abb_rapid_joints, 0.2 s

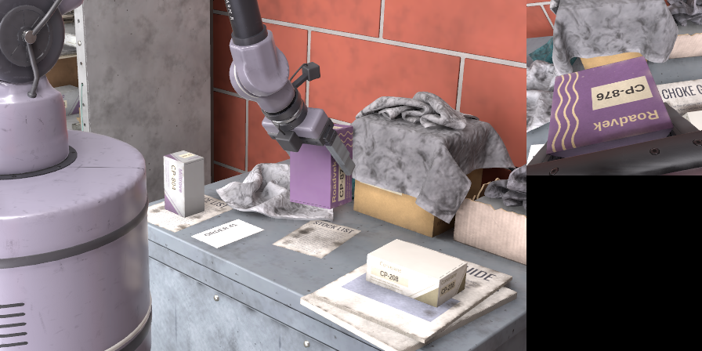R joints 45 55 106 6 -26 -1, 470 -433 179, 48 -47 -74, -62 -78 9, 89. Torso joints 488. Camera -970 -306 666, 94 -1 -34, 0 -100 2
MoveAbsJ [44.5,54.7,105.6,6.5,-25.9,-0.9], vmax, fine, tool0;
g_MoveTo 89.1;
Set_torso [488.4];

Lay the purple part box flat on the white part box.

MoveAbsJ [46.7,52.5,104.1,-0.5,-17.1,-8.3], vmax, fine, tool0;
g_MoveTo 86.7;
